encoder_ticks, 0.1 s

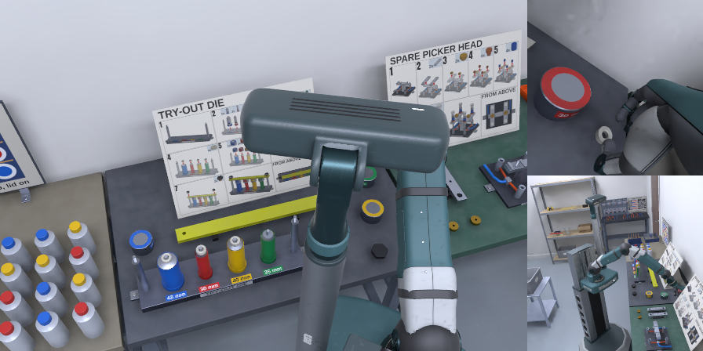R joints -27 52 79 12 0, 675 331 18, 0 0 -100, 89 46 0, 18, tips 17 24 107, 17 70 107, 6 43 74. Torso joints 625. Base. Camera -392 78 1166, 56 30 -77, 46 -89 -1
1740,2639,2942,2190,2046,18,17,24,107,17,70,107,6,43,74,625,0,0,2048

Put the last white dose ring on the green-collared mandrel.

1739,2660,2942,2168,2047,18,17,24,107,17,70,107,6,43,74,625,0,0,2048
